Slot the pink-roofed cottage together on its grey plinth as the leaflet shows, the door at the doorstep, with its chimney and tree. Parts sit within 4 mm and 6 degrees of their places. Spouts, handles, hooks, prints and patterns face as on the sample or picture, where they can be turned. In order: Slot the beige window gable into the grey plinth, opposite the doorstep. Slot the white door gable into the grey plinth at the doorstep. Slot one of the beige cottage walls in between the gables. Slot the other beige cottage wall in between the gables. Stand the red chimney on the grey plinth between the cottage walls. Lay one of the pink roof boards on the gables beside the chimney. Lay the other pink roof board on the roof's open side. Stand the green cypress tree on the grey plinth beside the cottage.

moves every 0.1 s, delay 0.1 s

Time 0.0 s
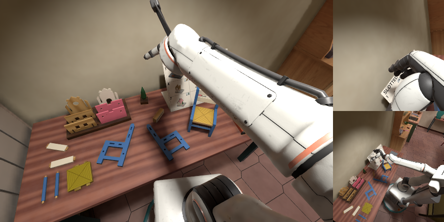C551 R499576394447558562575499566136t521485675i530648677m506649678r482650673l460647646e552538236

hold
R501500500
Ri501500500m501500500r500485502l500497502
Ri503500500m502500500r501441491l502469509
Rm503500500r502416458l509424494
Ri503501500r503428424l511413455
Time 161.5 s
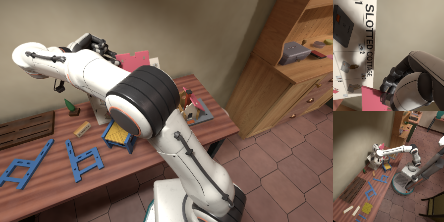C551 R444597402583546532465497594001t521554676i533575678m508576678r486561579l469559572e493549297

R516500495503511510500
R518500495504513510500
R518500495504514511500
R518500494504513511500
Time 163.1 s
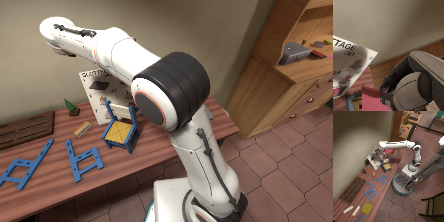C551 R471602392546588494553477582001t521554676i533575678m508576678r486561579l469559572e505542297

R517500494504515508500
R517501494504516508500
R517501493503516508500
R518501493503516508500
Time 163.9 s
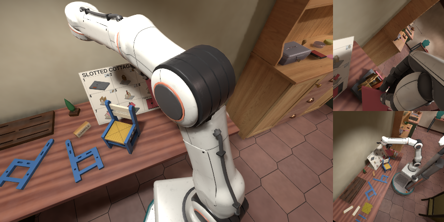C551 R482604387520598490587488548001t521554676i533575678m508576678r486561579l469559572e513539296

R517501493502516507500
R516501493502516507500
R517501492502517507500
R517501492501517507500
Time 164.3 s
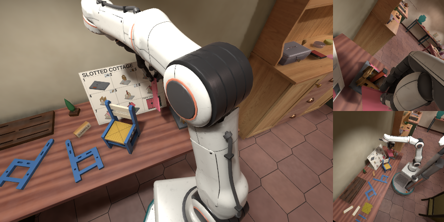C551 R488605384506599491597497525001t521554676i533575678m508576678r486561579l469559572e518537295

R517501492501516507500
R517502492501516506500
R517502491500517506500
R516502491500517507500
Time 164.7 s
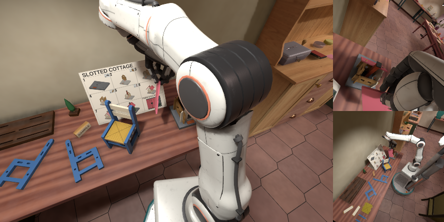C551 R495606381493600493600507500001t521554676i533575678m508576678r486561579l469559572e522536293

R516502492500516507500
R515502491499516507500
R514503491499516507500
R514503491499517507500
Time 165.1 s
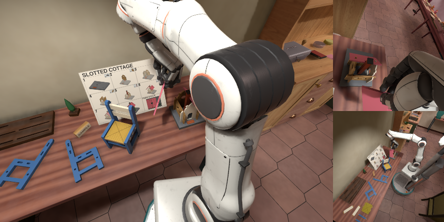C551 R500608378479598497594519472001t521554676i533575678m508576678r486561579l469559572e526535291

R514504490498517507500
R513504491498516508500
R512504491498516508500
R512504491497516508500
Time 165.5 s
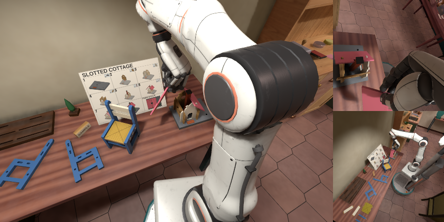C551 R505609375469595501583528452001t521554676i533575678m508576678r486561579l469559572e530533288

R511505491497515508500
R510504492497515508500t502514496i498490496
R509505492496516508500
R508506492496516509500
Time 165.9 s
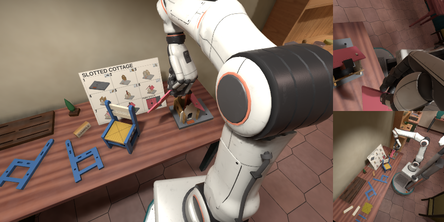C551 R508612371457590506563534430001t521553677i533574678m508576678r486561579l469559572e533533286

R508506493496515509500
R508505493496515509500
R507506494496515509500
R506506494496514510500
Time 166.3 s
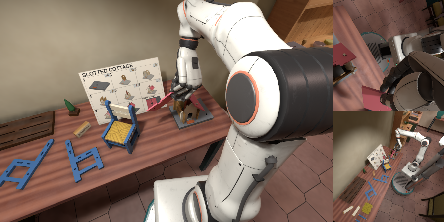C551 R511614369448585511543537417001t521553677i533574678m508576678r486561579l469559572e536532284

R505506495496514510500
R505507495495514510500
R505507495495514510500
R505507496495514510500
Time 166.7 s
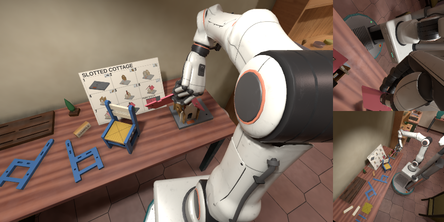C551 R512617367438577519515535408001t521553677i533574678m508576678r486561579l469559572e538532283

R504507496495514510500
R504507497495513511500
R504507498495513511500
R504508498495513511500
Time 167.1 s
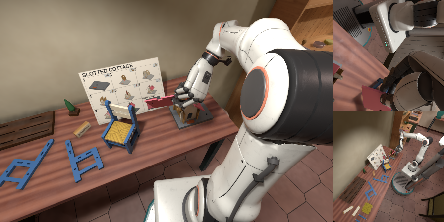C551 R513620367432569525494529404001t521553677i533574678m508576678r486561579l469559572e540532284

R504508497494513511500t503516495m500493496
R504508497494513512500
R503507498494513512500
R503507498494512512500
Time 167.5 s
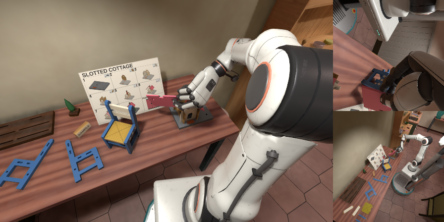C551 R514623367427560534471517406001t521553677i533574678m509576677r486561579l469559572e542533286

R503508497494512512500
R503508497494512512500
R503507498493512512500
R503507498493511512500
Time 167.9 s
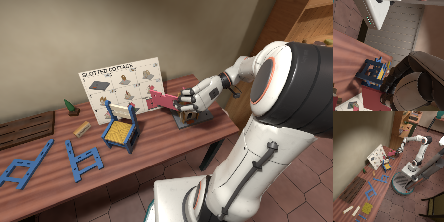C551 R515626366424550542452501412001t521553677i533574678m509576677r486561579l469559572e546534289

R503507497493511512500
R503507497493511512500
R503506497493510512500
R503506497493510513500
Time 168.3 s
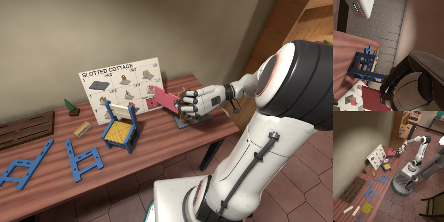C551 R517628366424541550440481423001t521553677i533574678m509576677r486561579l469559572e550536293

R502506497493510513500
R502506497493510513500
R503505497493510513500
R503505497492510513500
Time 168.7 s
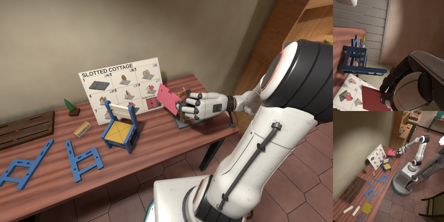C551 R518631366424532557434461435001t521553677i533574678m509576677r486561579l469559572e556538298

R503505497492510513500
R503505497492509513500
R503504497492509513500
R503504497492509513500
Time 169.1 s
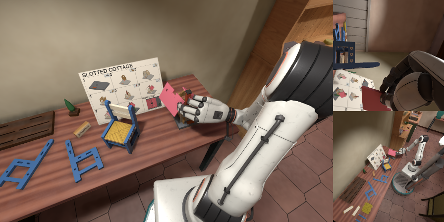C551 R519632365428525564436440451001t521553677i533574678m509576677r486561579l469559572e561542303

R503504497493509512500
R502503498495506508500
R501501499
hold
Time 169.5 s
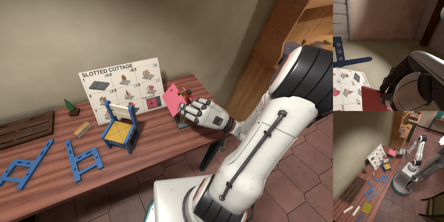C551 R520634364431521570441427464001t521553677i533574678m509576677r486561579l469559572e565544306

hold
hold
hold
R499499500
R498499500
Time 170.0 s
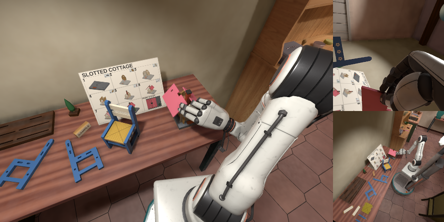C551 R520634365431522569441428464001t521553677i533574678m509576677r486561579l469559572e565544306

hold
R499500499
hold
hold
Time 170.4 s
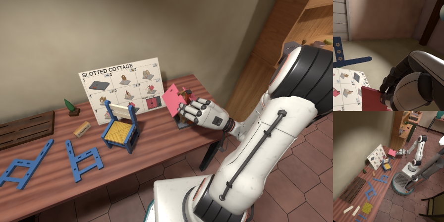C551 R520634364431522569441428464001t521553677i533574678m509576677r486561579l469559572e565544306

R503503503499501501500
R507507506498503501500
R509510508497504501500
R509511508496504502500
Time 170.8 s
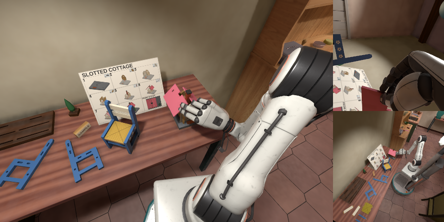C551 R522637367433523571441426468001t521553677i533574678m509576677r486561579l469559572e567546308

R508510508496503502500
R506507506497503501500
R503504503
hold
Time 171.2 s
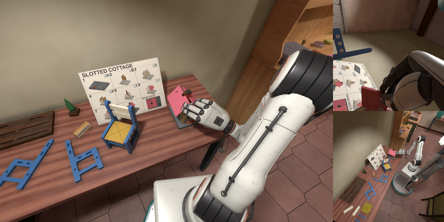C551 R525640370436524573442423474001t521553677i533574678m509576677r486561579l469559572e570549310

hold
hold
R500500499499501499500
R499501499498502498500
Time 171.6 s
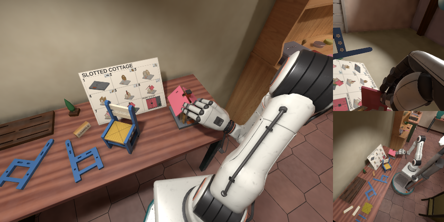C551 R525641370437526573440424475001t521553677i533574678m509576677r486561579l469559572e569548310

R500501499498502498500
R502502500t503517494m499494497
R503502500
R502502500
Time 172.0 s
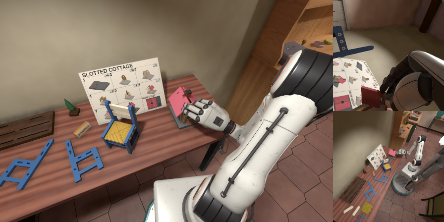C551 R526642370438528573439424477001t521554676i533574678m509576677r486561579l469559572e569548309

R502502500
R501501500499500500500
R501501500
R501501500500501499500
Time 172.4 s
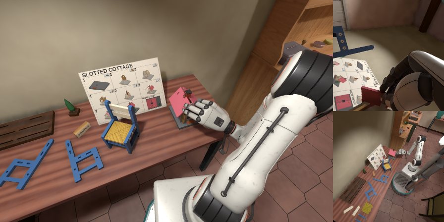C551 R526643370438528573439424478001t521554676i533574678m509576677r486561579l469559572e570548309

R501501500
R501500500499501500500
R501500500
hold
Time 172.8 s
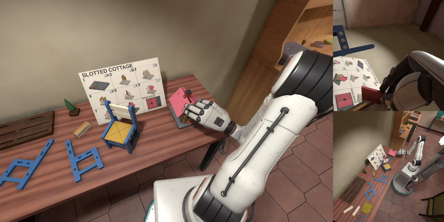C551 R527643371439529574438424479001t521554676i533574678m509576677r486561579l469559572e570548309

hold
hold
R501501500501499501500
R502502500502499503500
R502502500502498503500
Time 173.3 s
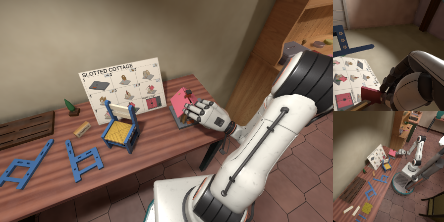C551 R528644371437527573441423477001t521554676i533574678m509576677r486561579l469559572e571550311

R502502500502498502500
R502502500502498501500
R502502500502498500500
R502502501502498500500
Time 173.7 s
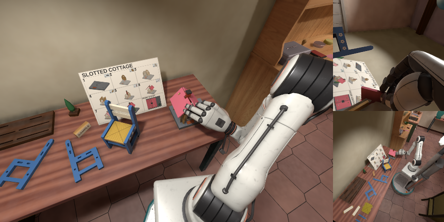C551 R528644371435524572442423473001t521554676i533575678m509577678r486561579l469559572e574553313

R503503501502498501500
R504504501502498501500
R504504501
R503503500502499500500
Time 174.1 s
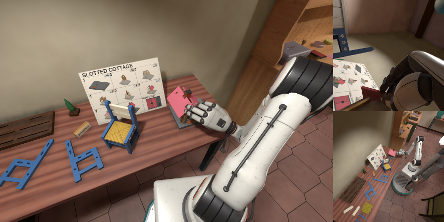C551 R530646371432521571444423469001t521554676i533574678m509578678r486561579l469559572e576556316

R503503500502498500500
R502502501t504516495m500491496
R502502501501499501500
hold
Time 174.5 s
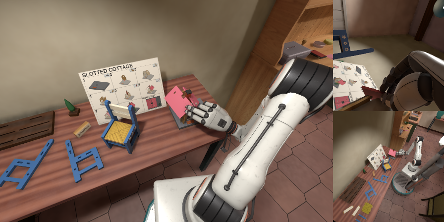C551 R530646371431519569445423466002t521553676i533574678m510578678r486561579l469559572e577558318

R501501500
hold
hold
R499499499498502499500
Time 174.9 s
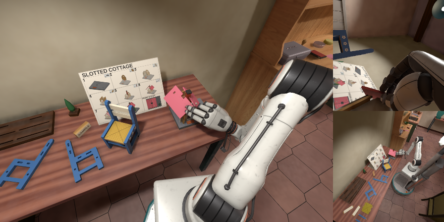C551 R530647372430518569446423466002t521553676i533574678m510578678r486561579l469559572e577558318

R497497498496505498500
R496495498494507498500
R495494497493508498500
R495494497493508497500
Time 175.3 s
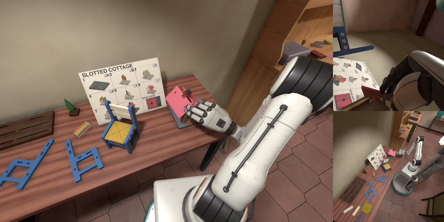C551 R529645371437526573441423477001t521553676i533574678m510578678r486561579l469559572e574552313

R495494497494508497500
R495494498494508497500
R494493497493508497500
R494493497493508498500
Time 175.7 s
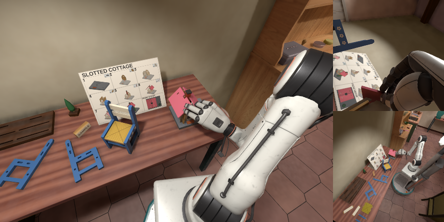C551 R527644371448536577436424492001t521553676i533574678m510577678r486561579l469559572e567544304

R496495498495505499500
R499498499498502499500
R500499500
Rt505516495i498492497
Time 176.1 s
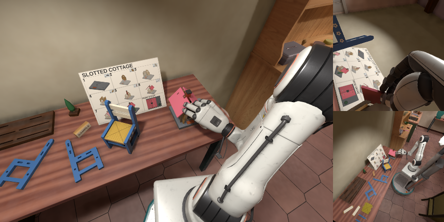C551 R527643370452540578434425498001t521553676i533574678m510577678r486561579l469559572e563541300

hold
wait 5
R500499500
hold
R500500500
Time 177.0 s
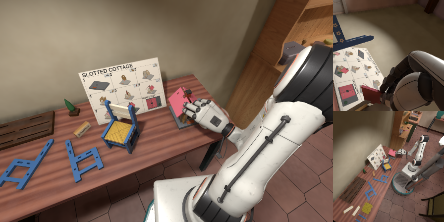C551 R527642371452540578434425498001t522553677i533574678m510577678r486561579l469559572e563541300

hold
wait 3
R500499500
hold
hold
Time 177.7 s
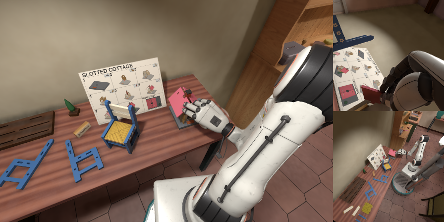C551 R527642371452540578434425498001t522553676i533574678m510577678r486561579l469559572e563541300

hold
R500500500500500499500
R501501500501499499500
R503502499503498499500
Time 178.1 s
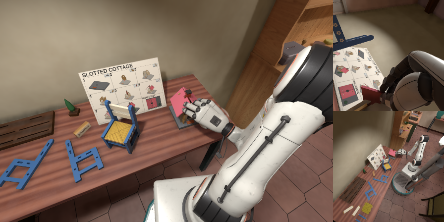C551 R527643371452540578434425498001t522553677i533574678m510577678r486561579l469559572e563541300

R504503499503497500500
R503502500503497501500
R503502501502498501500
R502502500502498500500
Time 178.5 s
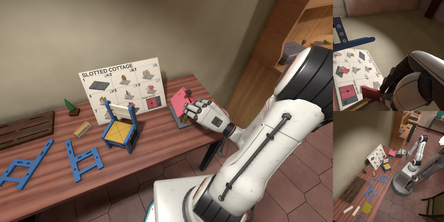C551 R528644371448536577434425491001t522553676i533575678m510577678r486561579l469559572e566544304

R503502500502498500500
R504503501502498501500
R504504501502498501500
R504504501502498501500
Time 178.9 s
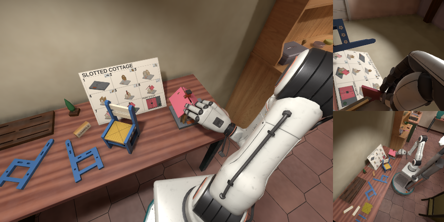C551 R529645371445533577435425486001t522553677i533575678m510577678r486561579l469559572e569546307

R503503501
R503503501501499500500
R503503501501499500500
hold
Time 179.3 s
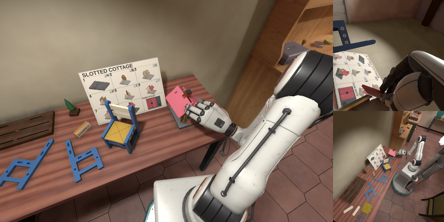C551 R530646371443531576436425483002t523553677i533575678m510578678r486561579l469559572e572549309

R501501501500500500500t502516495i499492497m498489495
hold
hold
Rt499507497i499496498m500496498
